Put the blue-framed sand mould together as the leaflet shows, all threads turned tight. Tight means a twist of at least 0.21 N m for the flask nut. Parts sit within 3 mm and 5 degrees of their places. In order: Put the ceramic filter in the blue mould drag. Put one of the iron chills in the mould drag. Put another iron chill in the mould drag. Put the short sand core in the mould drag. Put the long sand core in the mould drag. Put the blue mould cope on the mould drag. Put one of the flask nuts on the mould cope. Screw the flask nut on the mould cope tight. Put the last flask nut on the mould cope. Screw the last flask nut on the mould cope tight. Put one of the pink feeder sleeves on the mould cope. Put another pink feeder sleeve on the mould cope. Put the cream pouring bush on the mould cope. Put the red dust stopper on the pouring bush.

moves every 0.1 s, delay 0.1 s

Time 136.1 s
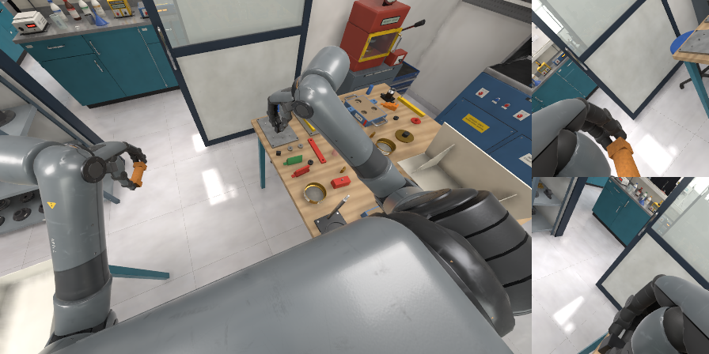C558 R510596358500600500440500580011t516532624i525561625m506559624r486543556e583601300 L410603319500600500512500401068t516498624i527414625m506414625r486457556e412613231 E478558

B564502503
Lt502490501i501504500m499506500 B561502502
B557502501
B550502499
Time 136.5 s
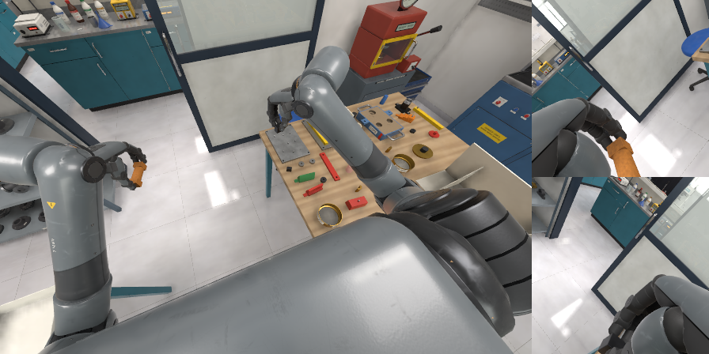C559 R511596358500600499440500580011t516532624i525561625m506559624r486543556e583601299 L410603319500600500512500401068t517498624i527414625m506414625r486457556e413613229 E478558

B541502498
B532501497
Lt499489500i501505500m499505499 B521501496
B509501497
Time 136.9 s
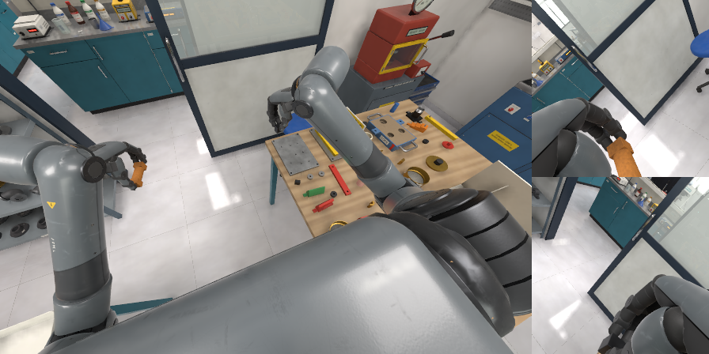C559 R511596358500600499440501580011t516532624i525561625m506559624r486543556e585601296 L410603319500600500512500401068t518498624i527413625m506414625r486457556e414613226 E478558

Li501505500m499506499 B502501494
Li501505500m499506499 B499501487
Li501504500m499506499 B499501476
L501500501i501504500m499506499 B500501466
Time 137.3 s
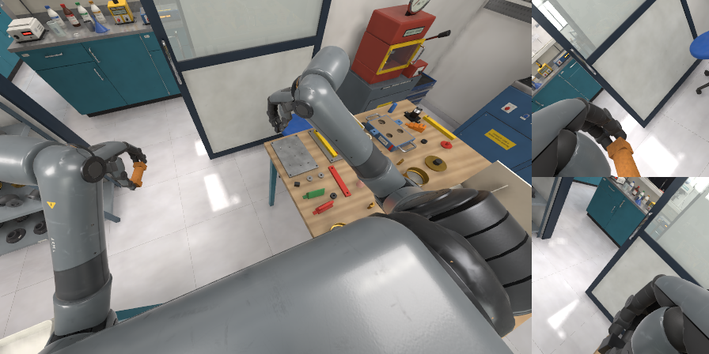C558 R510596358500600500440500580011t516532624i525561625m506559624r486543556e585601297 L410603319500600500512500401068t516498624i527414625m506414625r486457556e414613229 E478558

R501501503 Li501504500m499506499 B501501456
Li501504500 B500501447
R502500500 Li501504500 B500501439
L502498499t501490501i501504500m499506500 B500501433
